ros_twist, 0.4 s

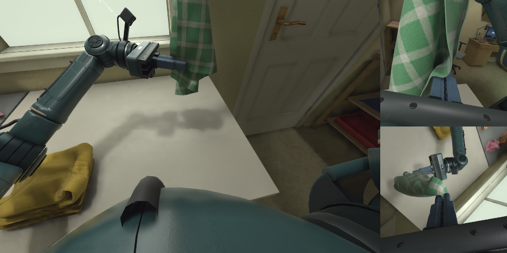R 507 -113 1290, 9 49 -87, 31 81 49, 2. L 470 -86 1048, -36 -93 -10, -93 36 1, 2. Base. Head -14 48. Camera 105 -19 1225, 64 -16 -75, -24 -97 0

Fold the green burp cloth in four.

right_twist: {linear: {x: 0.001, y: -0.001, z: -0.001}, angular: {x: 0.00, y: 0.00, z: -0.03}}
right_gripper: {position: 0.003}
left_twist: {linear: {x: 0.001, y: 0.009, z: 0.003}, angular: {x: 0.03, y: -0.01, z: 0.02}}
left_gripper: {position: 0.000}
cmd_vel: {linear: {x: 0.000, y: 0.000}, angular: {z: 0.000}}
head: {pan: 0.00, tilt: 0.00}
